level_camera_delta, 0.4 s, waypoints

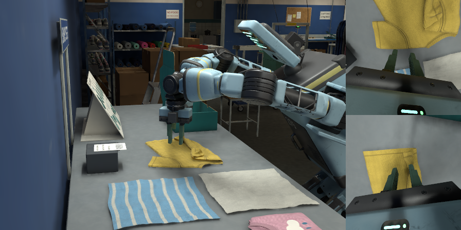R 22 427 1536, -6 95 29, 84 -11 53, 28. L 11 416 1284, 0 100 -1, 95 0 -30, 30. Base. Camera 515, 0 24 97, 100 0 0

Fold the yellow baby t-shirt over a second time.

R500500501500500500500 L500500500500501500500 B520526500
